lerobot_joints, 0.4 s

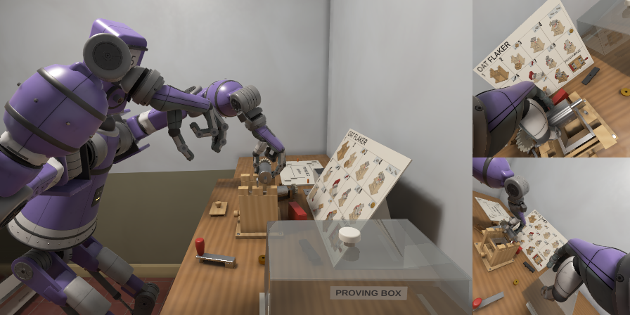R joints 117 76 -42 102 96 -84 4, 490 -340 318, 19 9 -98, 89 41 21, 38, tips 15 20 124, 24 73 125, 6 73 125, -10 41 66. L joints 144 2 -107 58 99 -77 53, 615 -45 177, -26 5 -97, -97 1 26, 33, tips 15 -23 124, 23 -71 125, 6 -71 125, -10 -43 56. Torso joints 370. Base. Camera 604 -874 437, -9 96 -25, 100 8 -6
{"right_j1.pos": 116.6, "right_j2.pos": 76.1, "right_j3.pos": -42.0, "right_j4.pos": 102.2, "right_j5.pos": 96.5, "right_j6.pos": -84.0, "right_j7.pos": 3.5, "right_grip.pos": 40, "right_thumb_x.pos": 14.9, "right_thumb_y.pos": 20.3, "right_thumb_z.pos": 123.9, "right_index_x.pos": 23.6, "right_index_y.pos": 73.2, "right_index_z.pos": 125.3, "right_middle_x.pos": 6.2, "right_middle_y.pos": 73.3, "right_middle_z.pos": 125.4, "right_ring_x.pos": -9.9, "right_ring_y.pos": 40.8, "right_ring_z.pos": 65.6, "left_j1.pos": 143.5, "left_j2.pos": 1.7, "left_j3.pos": -107.3, "left_j4.pos": 58.2, "left_j5.pos": 98.6, "left_j6.pos": -77.4, "left_j7.pos": 53.5, "left_grip.pos": 35, "left_thumb_x.pos": 14.8, "left_thumb_y.pos": -22.5, "left_thumb_z.pos": 124.3, "left_index_x.pos": 23.3, "left_index_y.pos": -70.9, "left_index_z.pos": 125.3, "left_middle_x.pos": 6.1, "left_middle_y.pos": -71.0, "left_middle_z.pos": 125.3, "left_ring_x.pos": -10.1, "left_ring_y.pos": -42.8, "left_ring_z.pos": 55.8, "t1.pos": 369.7, "forward.pos": 0.0, "left.pos": 0.0, "turn_left.pos": 0.0}

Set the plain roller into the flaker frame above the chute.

{"right_j1.pos": 116.6, "right_j2.pos": 76.2, "right_j3.pos": -42.0, "right_j4.pos": 102.3, "right_j5.pos": 96.5, "right_j6.pos": -84.0, "right_j7.pos": 3.6, "right_grip.pos": 40, "right_thumb_x.pos": 14.5, "right_thumb_y.pos": 20.4, "right_thumb_z.pos": 123.9, "right_index_x.pos": 23.6, "right_index_y.pos": 73.2, "right_index_z.pos": 125.3, "right_middle_x.pos": 6.3, "right_middle_y.pos": 73.3, "right_middle_z.pos": 125.3, "right_ring_x.pos": -9.9, "right_ring_y.pos": 40.7, "right_ring_z.pos": 65.0, "left_j1.pos": 143.2, "left_j2.pos": 2.1, "left_j3.pos": -107.3, "left_j4.pos": 59.0, "left_j5.pos": 98.2, "left_j6.pos": -76.8, "left_j7.pos": 53.9, "left_grip.pos": 19, "left_thumb_x.pos": 18.1, "left_thumb_y.pos": -57.2, "left_thumb_z.pos": 111.4, "left_index_x.pos": 21.5, "left_index_y.pos": -52.6, "left_index_z.pos": 120.2, "left_middle_x.pos": 5.5, "left_middle_y.pos": -53.7, "left_middle_z.pos": 118.8, "left_ring_x.pos": -10.0, "left_ring_y.pos": -42.4, "left_ring_z.pos": 56.2, "t1.pos": 369.8, "forward.pos": 0.0, "left.pos": -0.1, "turn_left.pos": 0.0}
